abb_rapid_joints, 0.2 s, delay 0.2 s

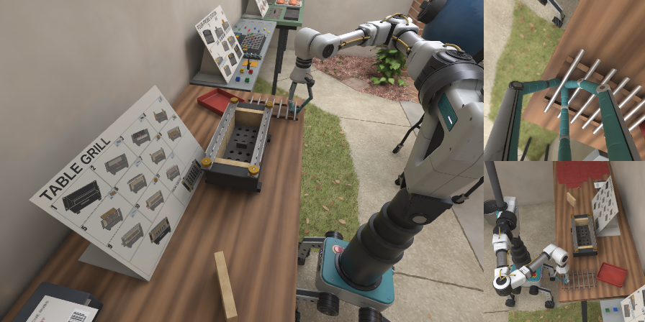R joints 99 81 -97 132 88 -88 44, 441 -370 876, 0 -1 -100, 99 13 0, 5, tips 0 -15 199, 5 4 199, -5 4 200. Torso joints 293. Base. Camera 362 583 1462, 22 -68 -70, -94 -34 3
MoveAbsJ [99.3,80.6,-97.0,131.9,88.0,-88.4,44.0], vmax, fine, tool0;
g_MoveTo 5.2;
Set_thumb [0.0,-15.0,199.1];
Set_index [5.1,3.5,199.4];
Set_middle [-4.6,3.5,199.7];
Set_torso [292.9];
Set_base [0.0,0.0,0.0];

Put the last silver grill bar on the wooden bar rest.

MoveAbsJ [99.3,80.6,-97.0,132.0,88.0,-88.4,44.1], vmax, fine, tool0;
g_MoveTo 4.6;
Set_thumb [0.0,-15.6,199.6];
Set_index [5.6,3.6,199.9];
